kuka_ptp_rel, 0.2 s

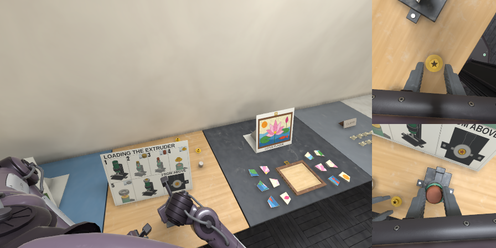R joints 2 10 -62 113 -16 -85 -150, 278 120 187, 24 27 -93, 77 -64 1, 28. L joints 41 62 -138 124 30 -45 -128, 138 186 62, 25 -18 -95, -58 -82 1, 35. Torso joints 908. Base. Head 14 45. Camera 132 22 821, 68 17 -71, 24 -97 0

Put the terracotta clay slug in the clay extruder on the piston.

R: PTP_REL {A1 0.41, A2 0.35, A3 -0.39, A4 -1.11, A5 0.00, A6 1.13, A7 0.45}
R: GRIP(46.0)
